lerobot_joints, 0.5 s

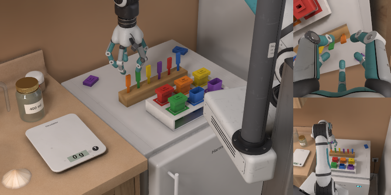R joints -33 40 90 0 50 -3, 563 323 152, 1 1 -100, 81 58 1, 65, tips 0 -41 147, 41 -13 146, 24 33 146, -24 33 146, -40 -13 146. Torso joints 769. Base. Camera -811 638 1001, 79 -22 -57, -27 -96 -1
{"j1.pos": -32.6, "j2.pos": 39.8, "j3.pos": 89.7, "j4.pos": 0.3, "j5.pos": 49.8, "j6.pos": -3.1, "grip.pos": 41, "thumb_x.pos": 0.0, "thumb_y.pos": -40.8, "thumb_z.pos": 146.6, "index_x.pos": 40.7, "index_y.pos": -13.2, "index_z.pos": 146.1, "middle_x.pos": 23.6, "middle_y.pos": 33.0, "middle_z.pos": 146.1, "ring_x.pos": -23.7, "ring_y.pos": 33.1, "ring_z.pos": 146.2, "little_x.pos": -39.6, "little_y.pos": -12.8, "little_z.pos": 146.4, "t1.pos": 769.2, "forward.pos": 0.0, "left.pos": 0.0, "turn_left.pos": 0.0}

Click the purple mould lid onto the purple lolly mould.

{"j1.pos": -33.7, "j2.pos": 61.8, "j3.pos": 56.3, "j4.pos": 0.3, "j5.pos": 59.0, "j6.pos": -9.8, "grip.pos": 41, "thumb_x.pos": 0.0, "thumb_y.pos": -40.8, "thumb_z.pos": 146.7, "index_x.pos": 40.2, "index_y.pos": -12.9, "index_z.pos": 146.1, "middle_x.pos": 23.8, "middle_y.pos": 33.1, "middle_z.pos": 146.1, "ring_x.pos": -23.9, "ring_y.pos": 33.2, "ring_z.pos": 146.2, "little_x.pos": -39.3, "little_y.pos": -12.7, "little_z.pos": 146.4, "t1.pos": 769.2, "forward.pos": -0.1, "left.pos": 0.0, "turn_left.pos": 0.0}
